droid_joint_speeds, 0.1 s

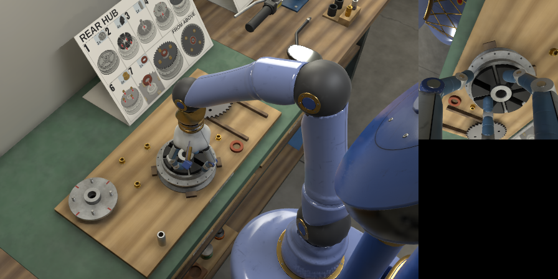R joints 26 10 30 121 -8 51 5, 416 6 102, -1 -1 -100, 100 6 -1, 52, tips 0 -34 147, 30 17 146, -29 16 147. Torso joints 467. Camera -63 538 1157, 37 -46 -80, -77 -63 0

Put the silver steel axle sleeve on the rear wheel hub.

[-0.43, -0.11, 0.21, 0.14, 0.06, -0.02, 0.61, 0.63, 0.000, 0.000, 0.000, 0.000, 0.000, 0.000, 0.000, 0.000, 0.000, 0.000]
